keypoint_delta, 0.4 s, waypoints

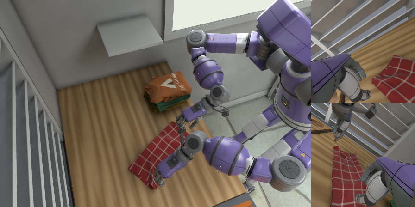R 143 921 593, -18 98 -7, -94 -19 -30, 33, tips 15 23 124, 21 70 125, 4 71 125, -13 71 122. L 34 920 366, -6 100 -3, 85 7 53, 32, tips 15 -24 124, 21 -71 125, 4 -70 125, -13 -71 121. Base. Camera 1823, 0 78 62, 100 0 0

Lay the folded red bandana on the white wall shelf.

R375509494527498516544508467t500499500i500501500m500500500r500500500 L560511552505500511491500517t500502500i500500500m500500500r500499500 B500500500
